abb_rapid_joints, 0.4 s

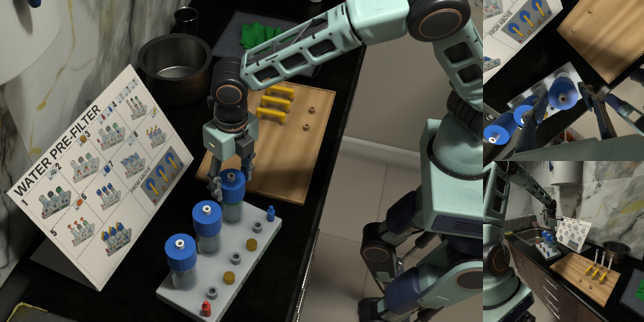R joints -36 31 -25 96 15 56 45, 518 156 162, 0 0 -100, -63 -78 0, 69. Torso joints 405. Base. Camera 370 883 1082, 11 -65 -75, -98 -17 0
MoveAbsJ [-36.3,31.4,-24.8,96.2,15.2,55.7,44.8], vmax, fine, tool0;
g_MoveTo 69.4;
Set_torso [405.4];
Set_base [0.0,0.0,0.0];

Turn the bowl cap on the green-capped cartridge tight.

MoveAbsJ [-27.6,29.8,-13.1,96.2,8.0,54.6,1.3], vmax, fine, tool0;
